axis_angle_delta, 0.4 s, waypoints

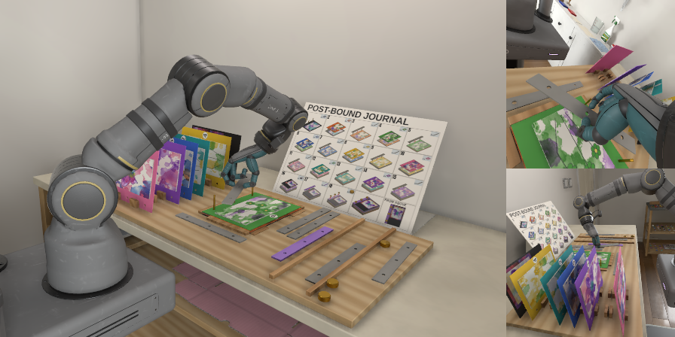R 462 7 920, -15 -7 -99, -40 92 0, 7, tips 14 24 91, 17 56 91, 4 33 56. Base. Camera -279 -631 1254, 75 60 -28, 64 -77 5

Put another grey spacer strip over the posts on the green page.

position: 5.5 1.2 -1.2; rotation: -0.11 0.07 -0.99 24.4; gripper: 0.0; thumb: 0.2 1.6 -0.8; index: 0.1 -1.4 -0.8; middle: 0.0 0.0 0.0
base: 0.0 0.0 0.0
